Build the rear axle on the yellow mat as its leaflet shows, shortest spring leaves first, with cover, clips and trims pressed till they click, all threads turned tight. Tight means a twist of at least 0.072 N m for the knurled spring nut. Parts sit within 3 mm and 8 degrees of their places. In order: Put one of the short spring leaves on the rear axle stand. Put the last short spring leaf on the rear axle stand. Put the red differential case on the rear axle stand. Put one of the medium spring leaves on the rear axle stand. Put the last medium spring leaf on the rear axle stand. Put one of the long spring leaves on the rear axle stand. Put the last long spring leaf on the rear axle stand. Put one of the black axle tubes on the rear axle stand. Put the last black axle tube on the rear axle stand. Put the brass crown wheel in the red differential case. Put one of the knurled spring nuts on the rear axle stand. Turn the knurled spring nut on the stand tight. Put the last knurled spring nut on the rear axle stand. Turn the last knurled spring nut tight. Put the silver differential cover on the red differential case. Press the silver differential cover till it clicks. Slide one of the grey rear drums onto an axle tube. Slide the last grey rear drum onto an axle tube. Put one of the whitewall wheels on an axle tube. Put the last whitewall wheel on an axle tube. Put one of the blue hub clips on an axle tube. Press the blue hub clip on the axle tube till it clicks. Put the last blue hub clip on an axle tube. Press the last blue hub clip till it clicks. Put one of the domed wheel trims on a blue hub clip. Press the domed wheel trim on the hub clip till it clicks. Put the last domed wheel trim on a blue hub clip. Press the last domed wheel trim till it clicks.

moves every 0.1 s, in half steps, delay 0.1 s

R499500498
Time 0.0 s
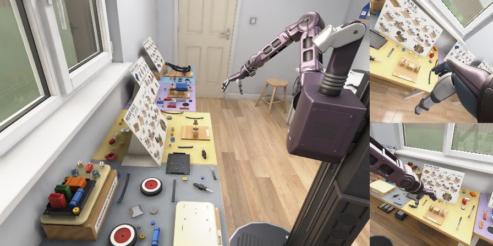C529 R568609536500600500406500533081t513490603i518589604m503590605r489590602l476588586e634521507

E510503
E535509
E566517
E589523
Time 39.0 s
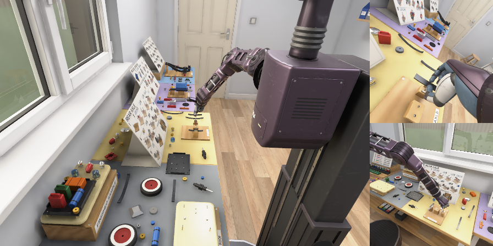C529 R520655549484599498507503600003t514527590i515547592m506537557r492534551l482533547e559558500

hold
R502500496501500498500t501502500i501496498l500501499
hold
hold
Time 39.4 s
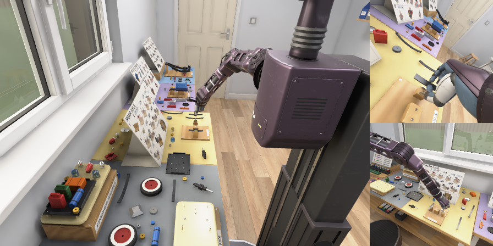C529 R520655549484599498507503600003t514526591i516547592m506537557r492534551l482534546e558558499

hold
R503502497499500502500
R505504498500498504500
R504508500
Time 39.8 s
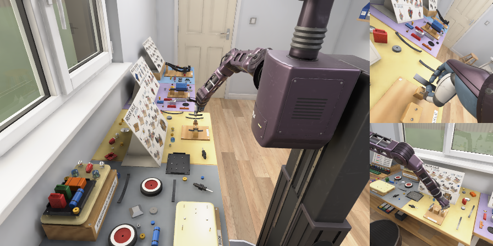C529 R520655549483599498507503600003t515526591i516546591m506537557r492534551l482534546e558558499

R501510498t500504498i500498499
R501510498
R499510497
R500510496
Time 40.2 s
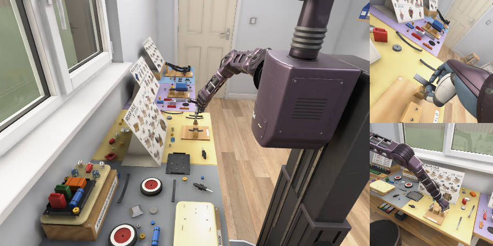C529 R520658550482598498506503600003t515526591i516546592m506537557r492534551l482534546e557561499

R500510496
R501510498
R499510497
R499510497
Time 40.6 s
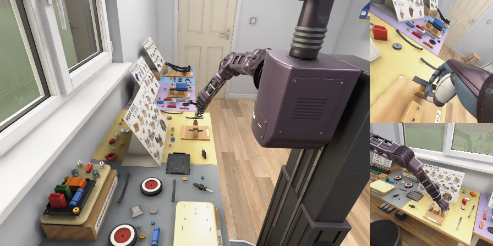C529 R520660550482598498506503600003t514526591i515547592m506537557r492534551l482534546e556563498

R499510497
R501510498
R501510498
R500510496
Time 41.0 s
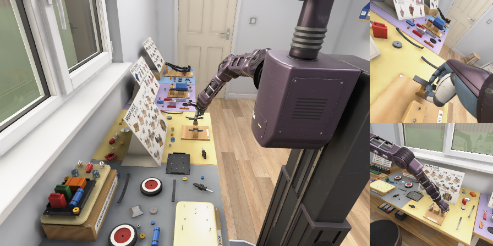C529 R520663550482598498506503600003t514526591i515547592m506537557r492534551l482534546e555565497

R501510498
R501508498
hold
R500500496
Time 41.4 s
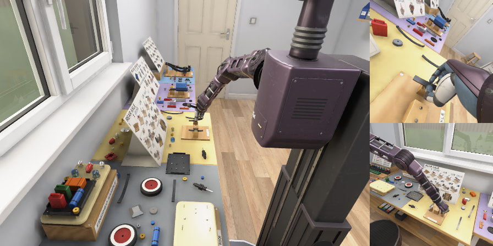C529 R520665550482598498506503600003t514526591i515547592m506537557r492534551l482534546e554567497

hold
hold
Rt500502499i500498499
Rt500501500i500499500
Rt500498500i500502500
